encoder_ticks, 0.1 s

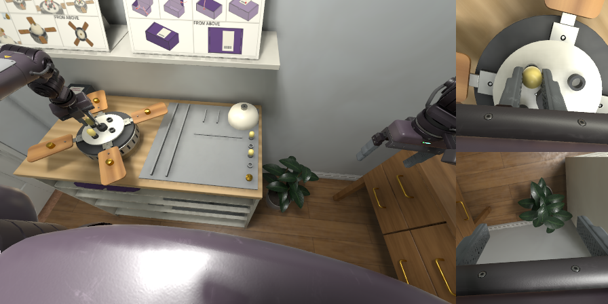R joints 145 61 -145 110 -78 21 129, 432 -359 1092, 0 0 -100, 0 100 0, 110. L joints 97 66 -117 50 -64 9 -55, 506 655 968, 15 16 -98, 73 -68 0, 22. Torso joints 799. Base. Head 10 57. Camera 122 11 1497, 53 10 -84, 18 -98 0
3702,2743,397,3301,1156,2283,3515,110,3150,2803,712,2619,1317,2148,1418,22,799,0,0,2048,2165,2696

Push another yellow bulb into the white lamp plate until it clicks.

3698,2736,400,3297,1157,2287,3517,110,3128,2791,710,2602,1331,2163,1419,0,799,0,0,2048,2165,2696
